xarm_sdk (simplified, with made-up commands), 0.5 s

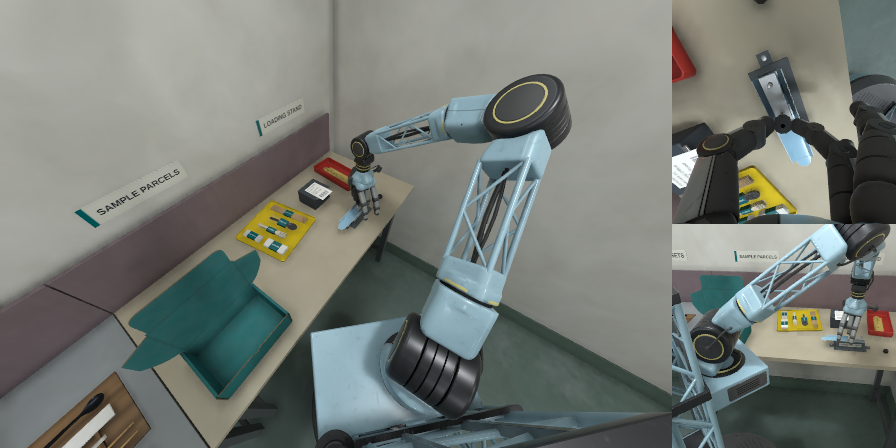R 722 -25 102, 0 1 -100, -93 -36 0, 19, tips 0 -24 175, 30 95 176, 0 19 178, -30 95 177. Camera 16 191 819, 63 -10 -77, -15 -99 0
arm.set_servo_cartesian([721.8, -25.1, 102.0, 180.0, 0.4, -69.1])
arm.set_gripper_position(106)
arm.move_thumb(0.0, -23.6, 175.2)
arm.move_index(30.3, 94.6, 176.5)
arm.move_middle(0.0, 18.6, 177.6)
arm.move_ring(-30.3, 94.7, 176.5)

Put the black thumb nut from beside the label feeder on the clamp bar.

arm.set_servo_cartesian([721.8, -24.0, 94.5, 180.4, 0.1, -66.6])
arm.set_gripper_position(25)
arm.move_thumb(0.0, -14.8, 172.4)
arm.move_index(30.3, 94.5, 176.6)
arm.move_middle(0.0, 4.5, 172.5)
arm.move_ring(-30.3, 94.3, 176.7)
